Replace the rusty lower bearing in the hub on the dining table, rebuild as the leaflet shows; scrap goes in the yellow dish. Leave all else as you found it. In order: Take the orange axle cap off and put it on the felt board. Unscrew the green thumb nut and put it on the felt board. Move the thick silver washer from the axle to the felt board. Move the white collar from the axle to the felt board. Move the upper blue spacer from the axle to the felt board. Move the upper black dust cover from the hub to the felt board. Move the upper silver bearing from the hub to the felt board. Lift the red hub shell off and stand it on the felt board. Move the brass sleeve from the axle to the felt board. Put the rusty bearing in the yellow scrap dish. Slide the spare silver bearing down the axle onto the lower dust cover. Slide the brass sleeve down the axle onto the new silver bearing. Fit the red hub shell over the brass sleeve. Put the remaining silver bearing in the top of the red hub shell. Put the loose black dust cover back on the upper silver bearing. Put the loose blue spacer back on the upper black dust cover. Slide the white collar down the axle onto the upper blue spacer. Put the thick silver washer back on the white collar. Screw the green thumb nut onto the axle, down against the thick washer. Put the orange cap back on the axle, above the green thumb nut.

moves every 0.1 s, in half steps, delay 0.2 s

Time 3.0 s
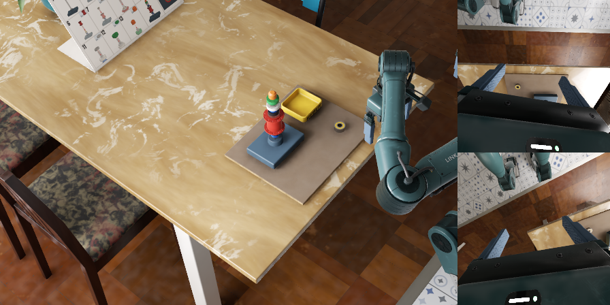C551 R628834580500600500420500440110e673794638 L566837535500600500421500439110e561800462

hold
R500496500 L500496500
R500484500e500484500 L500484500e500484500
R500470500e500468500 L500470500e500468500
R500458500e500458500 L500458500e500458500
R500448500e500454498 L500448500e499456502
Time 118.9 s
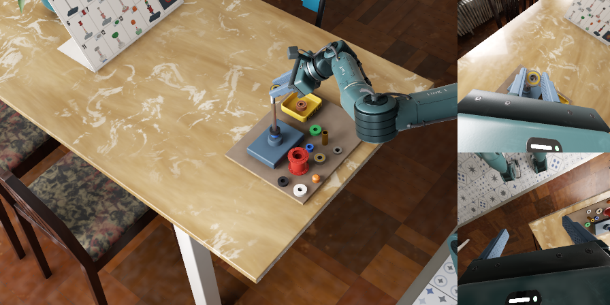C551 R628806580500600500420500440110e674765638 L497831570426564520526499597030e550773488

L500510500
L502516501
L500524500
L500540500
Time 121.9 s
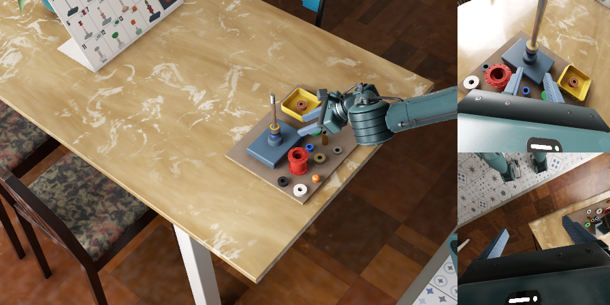C551 R628806580500600500420500440110e674765638 L519868569426564520526499597042e550788498

L537534509
L514536505
L502522501
L502510501
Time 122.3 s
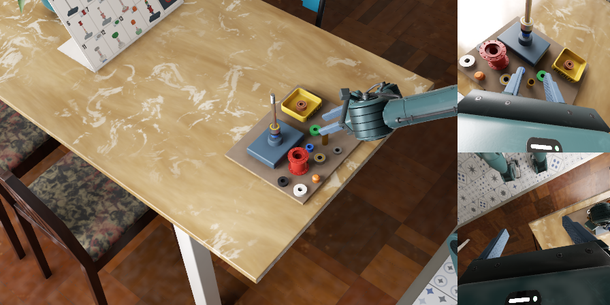C551 R628806580500600500420500440110e674765638 L531873571426564520526499597042e551791503

L500502500
hold
hold
hold
L500516500500500502494
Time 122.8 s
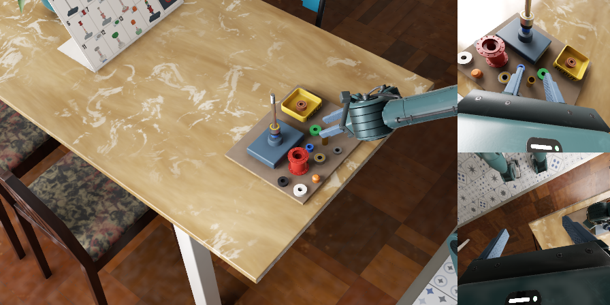C551 R628806580500600500420500440110e674765638 L531874571426564520526499597042e551793505

L500530498
L500540498
L498540500
L500530500
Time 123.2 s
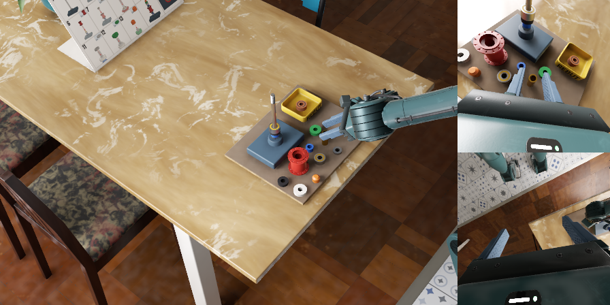C551 R628806580500600500420500440110e674765638 L531879571425563520526499597036e551795506

L502514501
hold
hold
hold
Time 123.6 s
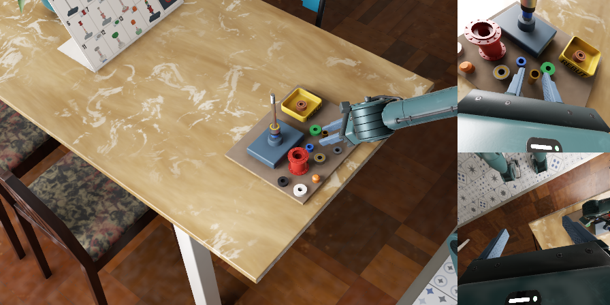C551 R628806580500600500420500440110e674765638 L531884571425563520526499597036e553798508

L498500499500500500464
hold
L500500500
hold
hold
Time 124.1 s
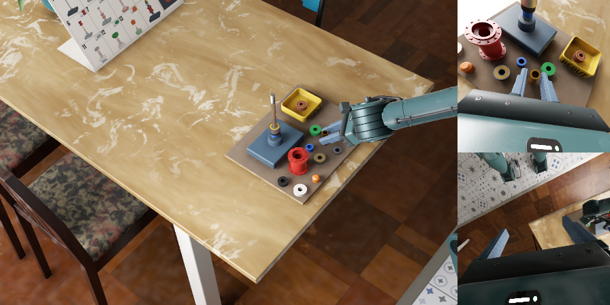C551 R628806580500600500420500440110e674765638 L531884571425563520526499597022e553798508

hold
L500494500
L502482500
L500460500
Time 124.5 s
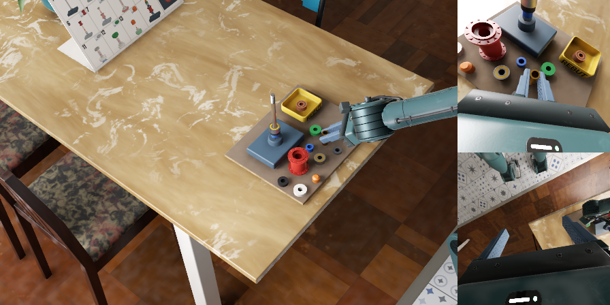C551 R628806580500600500420500440110e674765638 L531884571425563520526499597017e553798508

L500440500e489464480
L498418500e487452474
L496404501
L492396500
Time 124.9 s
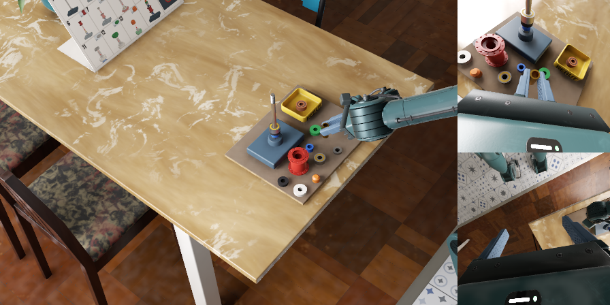C551 R628806580500600500420500440110e674765638 L531874571426563521526499597017e551794505

L487394499
L481394497
L474396496
L460404496
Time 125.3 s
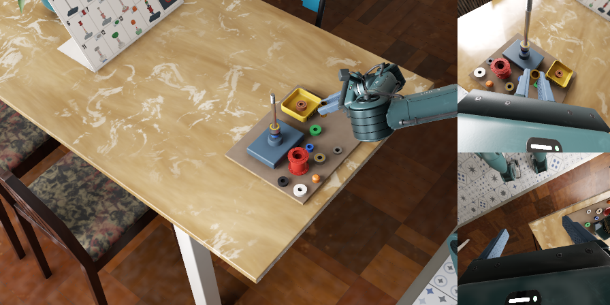C551 R628806580500600500420500440110e674765638 L529851571426564521526499597017e549783497

L443414494
L432434493
L428458492
L436480492e503488487
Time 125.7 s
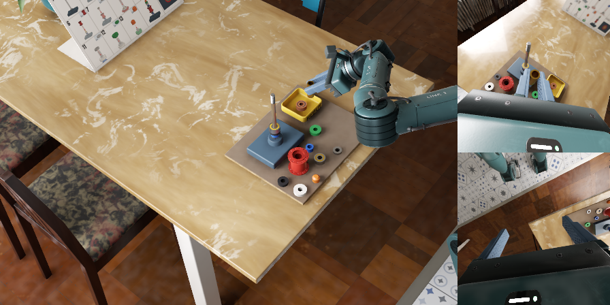C551 R628806580500600500420500440110e674765638 L519830570425563520526499597017e550775487

L455496493
L474502496
L489502499
hold
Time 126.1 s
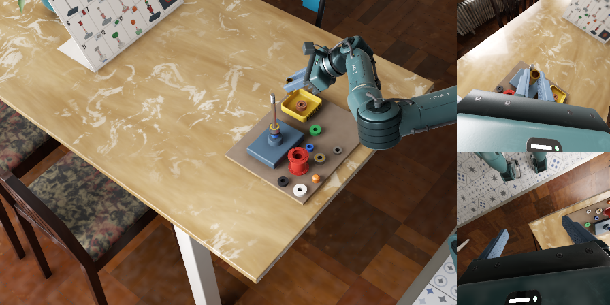C551 R628806580500600500420500440110e674764638 L507827568425563520526499597017e551773484

hold
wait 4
L484500504
L469500508
L461502510500500498500
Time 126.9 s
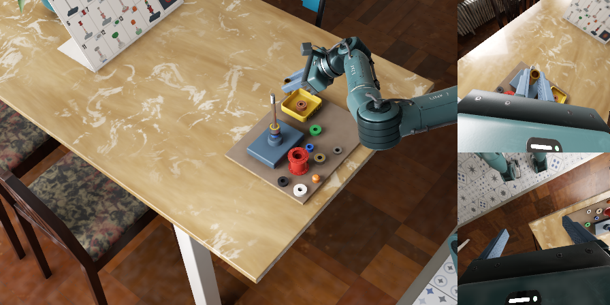C551 R628806580500600500420500440110e674764638 L506827568425563521526499597017e551773484

L460504512
L469504510
L484504504
L496506501
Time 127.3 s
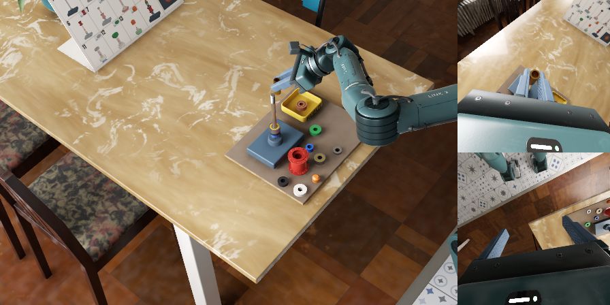C551 R628806580500600500420500440110e674764638 L498827570426564520526499597017e550773487

L500508500
L500514500
L500522500
L500538500
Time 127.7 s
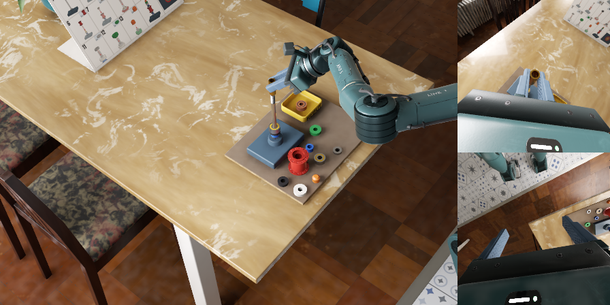C551 R628806580500600500420500440110e674764638 L496829571426564520526499597017e550774488

L500554500
L500572498
L500582500e496520526
L500584500
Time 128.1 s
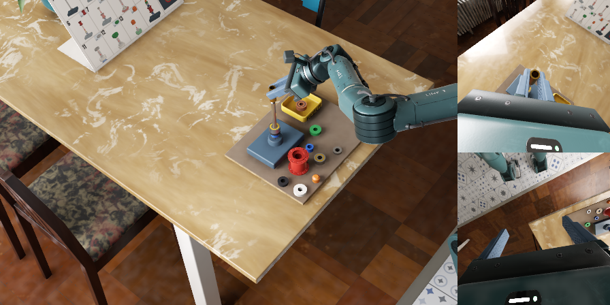C551 R628806580500600500420500440110e674764638 L496837571426564520526499597017e550776490

L500578500
L500564500
L500550500
L500528500
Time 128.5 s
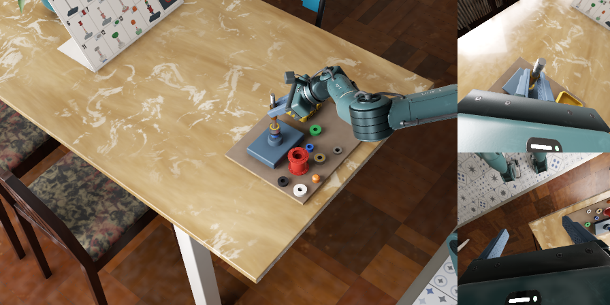C551 R628806580500600500420500440110e674765638 L496855571426564520526499597017e549782496

L500512500
L500504500
L500504500500500500500
hold
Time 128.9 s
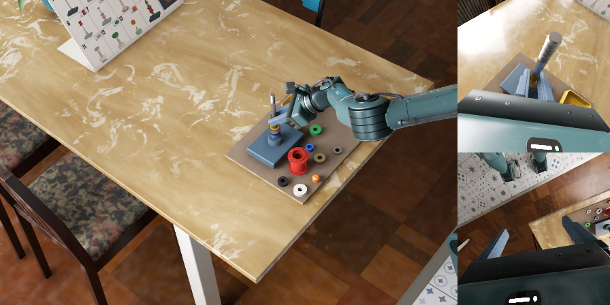C551 R628806580500600500420500440110e674765638 L496862571426564520526499597017e550785498

hold
L500504500500500500540
L500504500500500500540
L500502500500500498540
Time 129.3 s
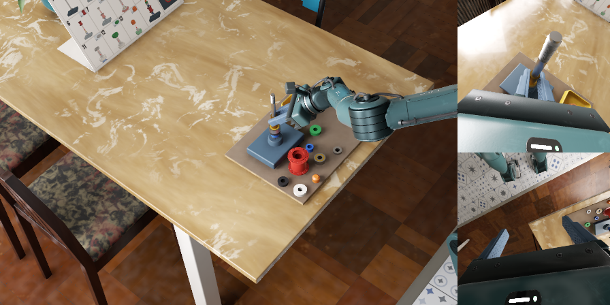C551 R628806580500600500420500440110e674765638 L496862571425563520526499597017e550785498

L500500500500500500540
L500498500500500500534
hold
hold
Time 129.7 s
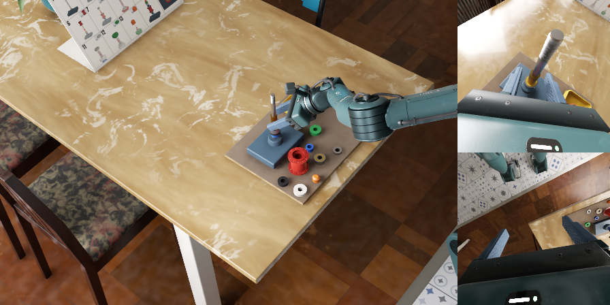C551 R628806580500600500420500440110e674765638 L496862571426564520526499597051e550785498

hold
hold
hold
L512500497
L532498490
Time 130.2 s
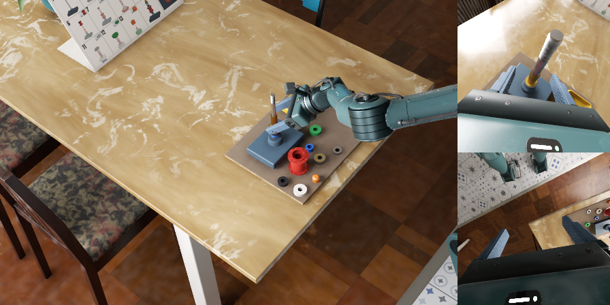C551 R628806580500600500420500440110e674765638 L496862571426564520526499597071e550785498

L551496473501500504500
L564498453502500510500
L557504434504500516500
L531514420505500521500
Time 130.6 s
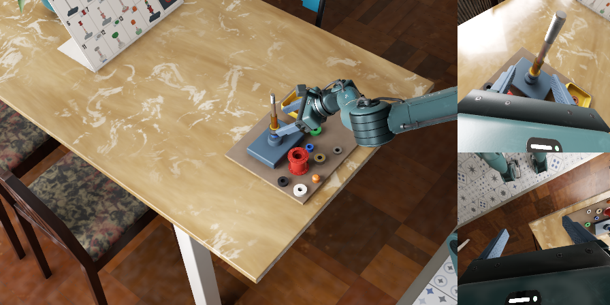C551 R628806580500600500420500440110e674765638 L504862567424562521526499597071e550785495

L509528430505500519500
L500542459503500512500
L496540484501500506500e500518516
L497526497e498508517
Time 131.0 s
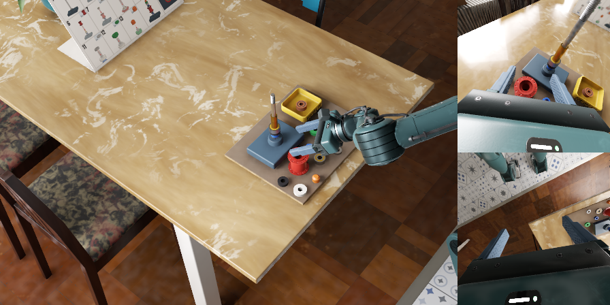C551 R628806580500600500420500440110e674765638 L510866552417551523526499597071e552787484

L500510500
hold
hold
hold
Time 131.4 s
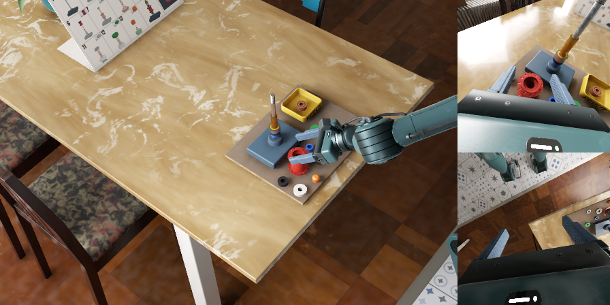C551 R628806580500600500420500440110e674765638 L510871551416549523526499597071e552789486

L500512500
L500528498
L500546498
L500554500
L500550502
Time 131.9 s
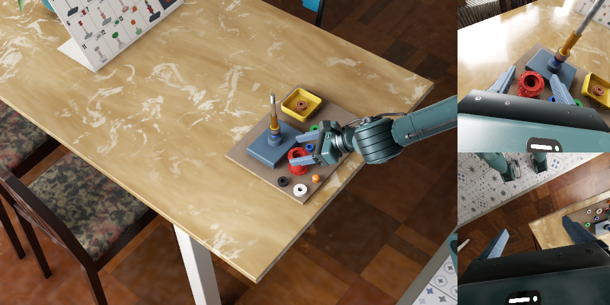C551 R628806580500600500420500440110e674765638 L510874551416549523526499597071e552791488

L500540500
L500526500
L500512500
hold
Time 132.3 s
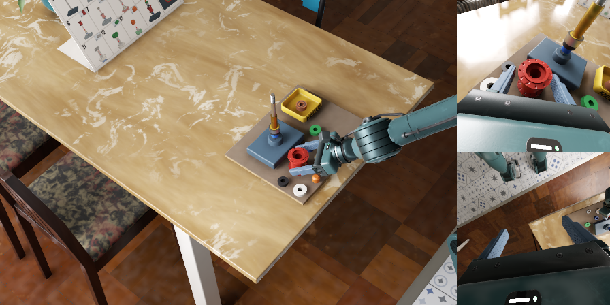C551 R628806580500600500420500440110e674765638 L510884551416549523526499597071e553797493

hold
L501500498500500500460
L500500498500500500460
L500500500500500500460
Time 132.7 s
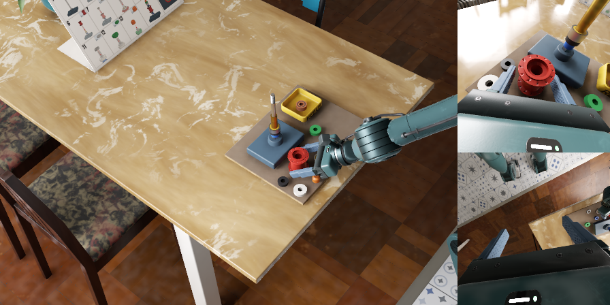C551 R628806580500600500420500440110e674765638 L510886551416549523526499597071e553798494

L500500500500500500460
L500500500500500500460
L500500500500500500460
hold
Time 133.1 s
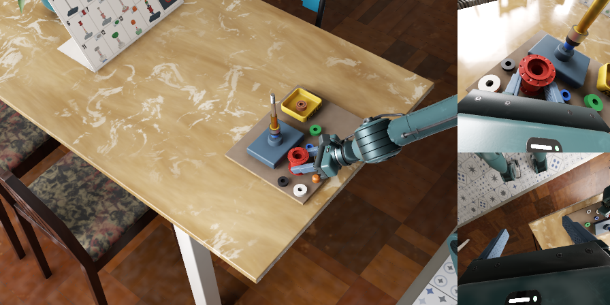C551 R628806580500600500420500440110e674765638 L510886551416549523526499597038e553798494

hold
L500498500
L500488500
L498474500
L499452502
L500432502
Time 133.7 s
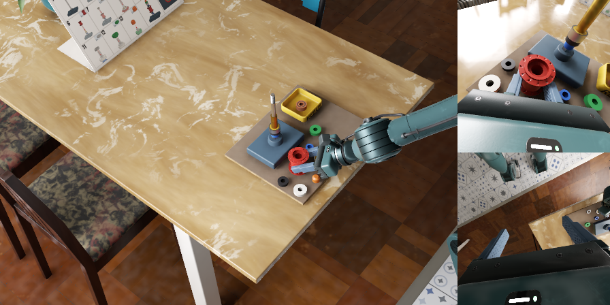C551 R628806580500600500420500440110e674765638 L510885551416550523526499597038e553797493

L500416502e495452464
L499406502
L499402504
L500400508
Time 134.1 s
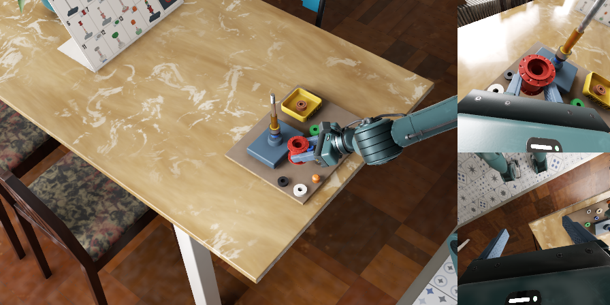C551 R628806580500600500420500440110e674765638 L510871551416550523526499597038e552789486

L499402513
L498404517
L498406525
L499410535
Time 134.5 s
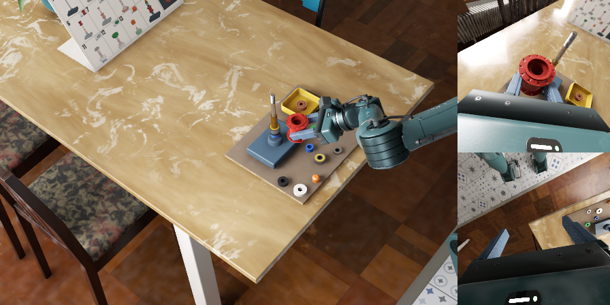C551 R628806580500600500420500440110e674765638 L510850552416550523526499597038e554781477

L497430546
L499454552
L499480546e485492545
L498496533e489492536
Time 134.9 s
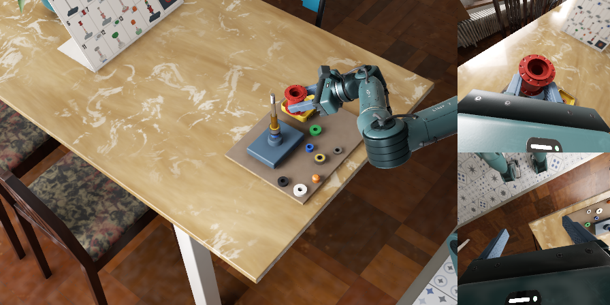C551 R628806580500600500420500440110e674765638 L509831560416550523526499597038e554777476

L498500517e495502522
hold
hold
hold
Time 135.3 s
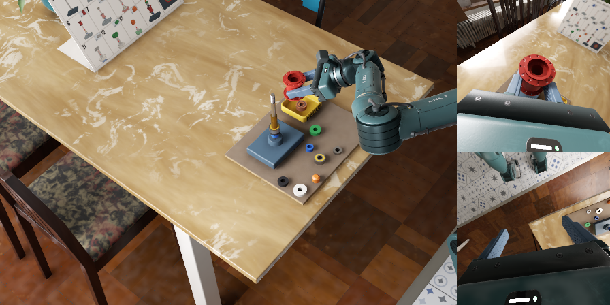C551 R628806580500600500420500440110e674765638 L509829567416549523526499597038e551777484

L488500503
L475500506
L459500510
L450500513
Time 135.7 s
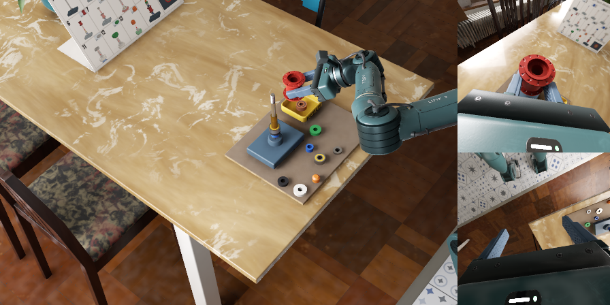C551 R628806580500600500420500440110e674765638 L508829567416549523526499597038e551777484

L454500514
L464502511
L476502504
L488502503
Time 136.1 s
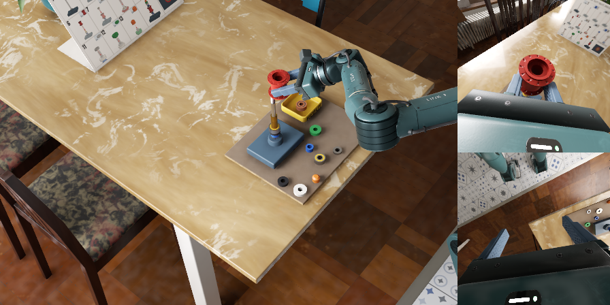C551 R628806580500600500420500440110e674765638 L499829570416549523526499597038e551777486

L496504501
L500508500
L500514500
L500520500
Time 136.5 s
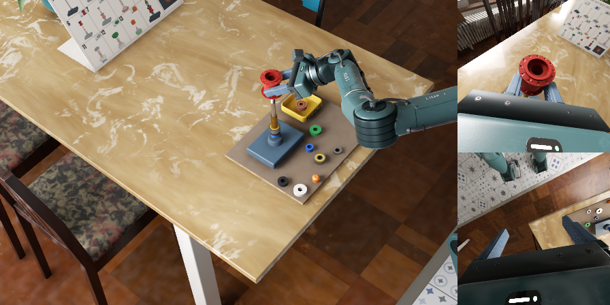C551 R628806580500600500420500440110e674765638 L495830571416549523526499597038e550777488

L500534500
L500550500
L502566500
L500570500e497520530
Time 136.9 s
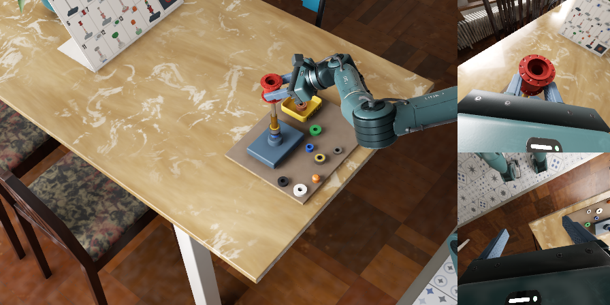C551 R628806580500600500420500440110e674765638 L495835571416549523526499597038e550779489

L500562500
L500544500
L502528500
L500510500
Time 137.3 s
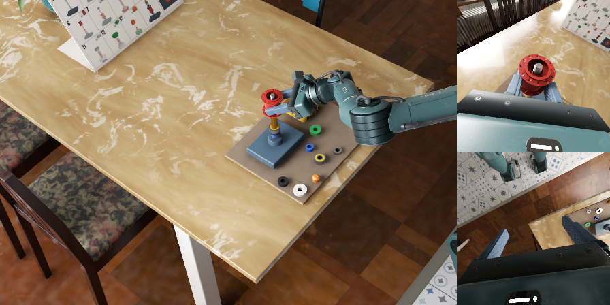C551 R628806580500600500420500440110e674765638 L495849571416549523526499597038e550783494

L502502500
hold
L500500500
hold
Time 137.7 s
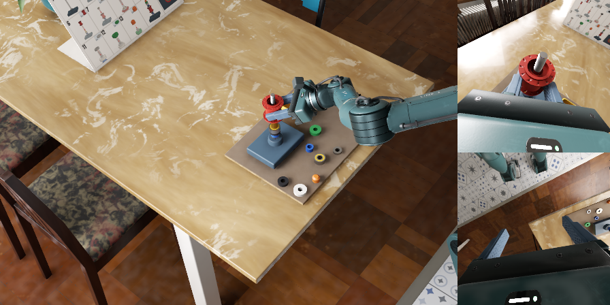C551 R628806580500600500420500440110e674765638 L495853571416550523526499597038e550785496

hold
hold
L500500500
L500504500
L500506500
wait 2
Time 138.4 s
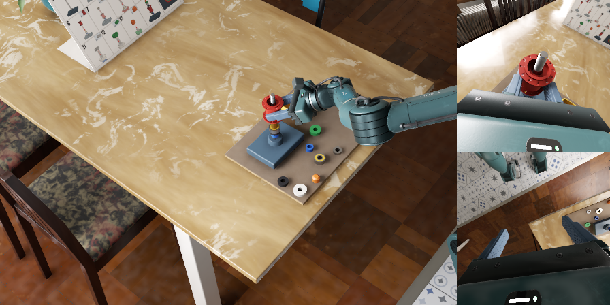C551 R628806580500600500420500440110e674765638 L495854571416550523526499597038e550785496

hold
L502512500
L502526500
L500540500
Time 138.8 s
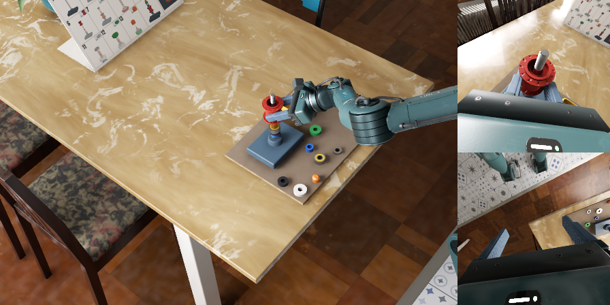C551 R628806580500600500420500440110e674765638 L495854571416549523526499597038e550786496

L500544500
L502532500
L500514500
L500504500
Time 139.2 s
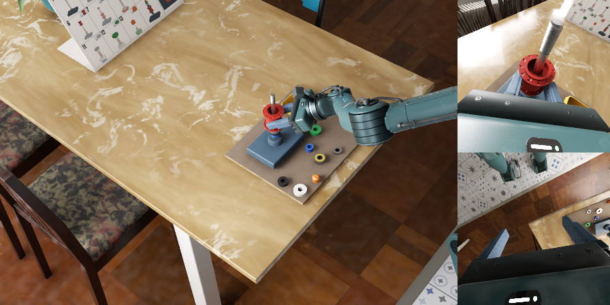C551 R628806580500600500420500440110e674765638 L495863571416549523526499597038e550789499

hold
hold
hold
L500504500
L500510500
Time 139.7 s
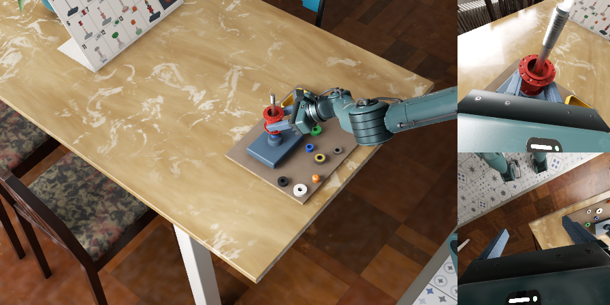C551 R628806580500600500420500440110e674765638 L495864571416550523526499597038e551790500

hold
L500502500500498500500
hold
L500502500500500500500
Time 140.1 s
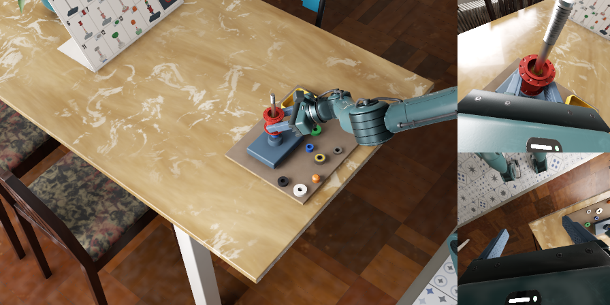C551 R628806580500600500420500440110e674765638 L495865571416549523526499597038e551791500

hold
L500504500500500500531
hold
L500500500
hold
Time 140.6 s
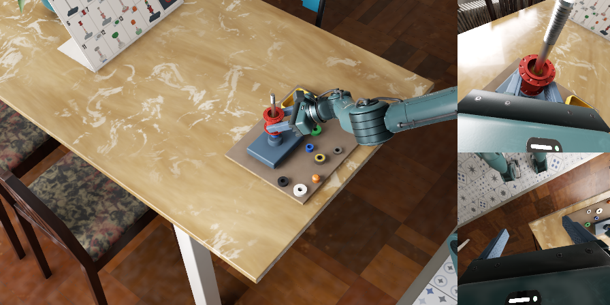C551 R628806580500600500420500440110e674765638 L495866571416549522525499597043e551791501

hold
hold
L502500500
L521498495
